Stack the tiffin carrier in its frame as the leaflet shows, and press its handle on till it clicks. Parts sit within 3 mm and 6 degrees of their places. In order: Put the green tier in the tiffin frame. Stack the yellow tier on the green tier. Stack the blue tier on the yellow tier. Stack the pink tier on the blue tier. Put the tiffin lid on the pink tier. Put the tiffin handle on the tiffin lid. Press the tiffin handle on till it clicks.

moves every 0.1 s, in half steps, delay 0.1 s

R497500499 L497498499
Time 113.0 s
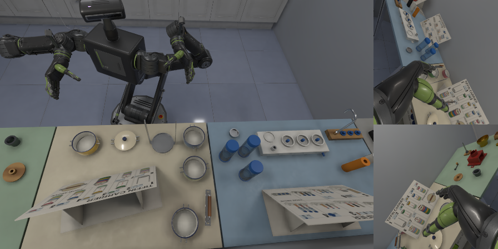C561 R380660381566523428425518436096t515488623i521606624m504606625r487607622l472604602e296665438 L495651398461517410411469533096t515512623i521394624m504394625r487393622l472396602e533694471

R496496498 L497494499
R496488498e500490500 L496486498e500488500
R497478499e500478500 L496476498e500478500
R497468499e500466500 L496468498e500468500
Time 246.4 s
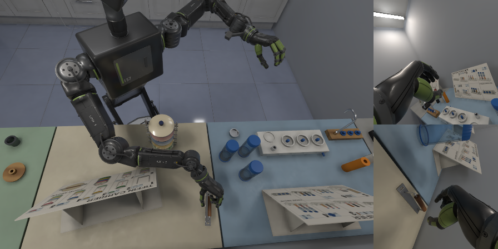C561 R535704273495571430600500493028t515517625i515577625m506543574r490540566l478539560e438671316 L589631396542561433453578542029t515476624i521431625m504432625r488430622l472429609e530630509

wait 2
R498506501t500504500i500497500
R503516501500498500500t500509499i500493499m500500498r500500498l501500499
R504528499t500504500i500497500m500501500r499500500l501500500
R506534501500498500500t500499500m500500501
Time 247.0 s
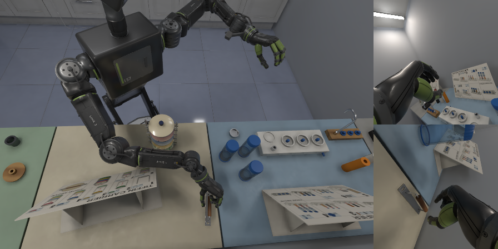C561 R536706273495571430600500494023t515521625i515574625m506543574r490540566l479539560e438671317 L590631396542561433453578542029t515476624i521431625m504432625r488430622l472429609e530630509

R501534502t500497500r500500501
R498530501
R496520501
R496510501
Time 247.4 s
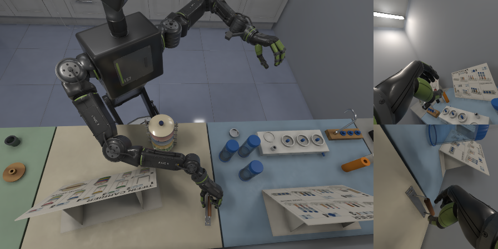C561 R537714273496571430600500494023t515520624i515573625m506543575r490540566l479539560e439674319 L590631396542561433453578542029t515476624i521431625m504432625r488430622l472429609e530630509

R497504499
R498500501
hold
hold
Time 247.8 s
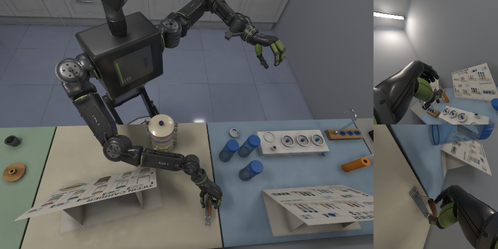C561 R537716273496571430600500494023t515520624i515573625m506543575r490540566l479539560e440674319 L590631396542561433453578542029t515476624i521431625m504432625r488430622l472429609e530630509

hold
Rt500505500i500495500
hold
Rt500505500i500495500
Rt500504500i500495500
Rt500504500i500495500
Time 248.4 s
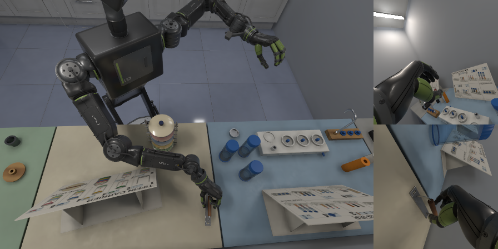C561 R537716273496571430600500494016t515525624i515569626m506543575r490540566l479539560e440674319 L590631396542561433453578542029t515476624i521431625m504432625r488430622l472429609e530630509

Rt500504500i500494500
Rt500504500i500494500
Rt500504500i500494500
Rt500504500i501494500
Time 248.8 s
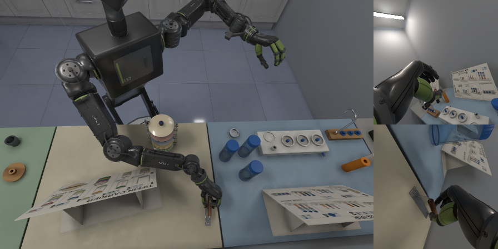C561 R537716273496571430600500494008t515530624i516562626m506543575r490540566l479539560e440674319 L590631396542561433453578542029t515476624i521431625m504432625r488430622l472429609e530630509

Rt500504500i501497500
Rt500503499i501495498m500500499
Rt501509497i502488496m500500497r500501498l500500498
Rt501515495i502482493r500500497
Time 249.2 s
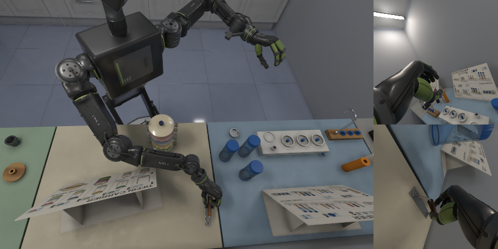C561 R537715273496571430600500494005t515532625i516560626m506543574r490540566l479539560e440674319 L590631396542561433453578542029t515476624i521431625m504432625r488430622l472429609e530630509

Rt502517494i503483493m500500497r500500497l501500497
R496496501t502518494i503483493m500500497r500500497
R497492499m500500497r500500497l501500497
R498480501m500500497r500500497
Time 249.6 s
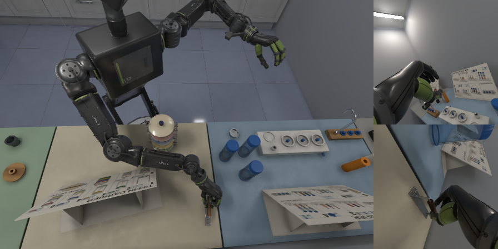C561 R537716273496571430600500494004t516532624i517558625m506544571r490540563l479539557e439674319 L590631396542561433453578542029t515476624i521431625m504432625r488430622l472429609e530630509

R498464501i503483494m500500497r500500497l500500498
R498448501m500500497r500500497l500500498
R497434499e500470483
R497434499m500500497r500501498l500501498
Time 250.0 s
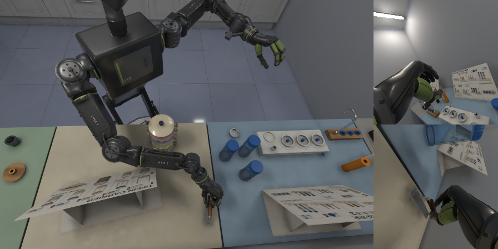C561 R537709273496571430600500494004t515532624i516558626m507544567r490540559l479539554e439672318 L590631396542561433453578542029t515476624i521431625m504432625r488430622l472429609e530630509

R497446499
R498466501
Rm500501498r499501499l500501499
hold
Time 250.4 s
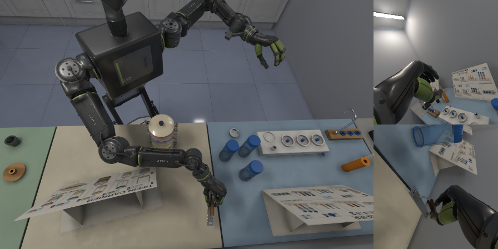C561 R537698273496571429600500495004t515532624i516558626m507544564r491541557l479540552e439668315 L590631396542561433453578542029t515476624i521431625m504432625r488430622l472429609e530630509

hold
Rr500502499l500501499
hold
R497496502
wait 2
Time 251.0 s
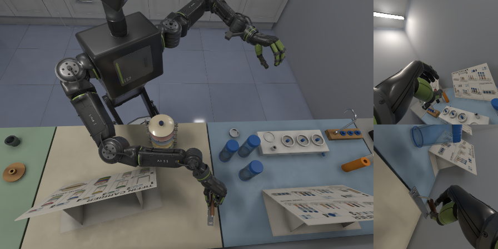C561 R537698273496571430600500495004t515532624i516558626m507545563r490543556l478542551e439667315 L590631396542561433453578542029t515476624i521431625m504432625r488430622l472429609e530630509

hold
R496484501500494500500
R493470505500488500500
R485446513500480500500
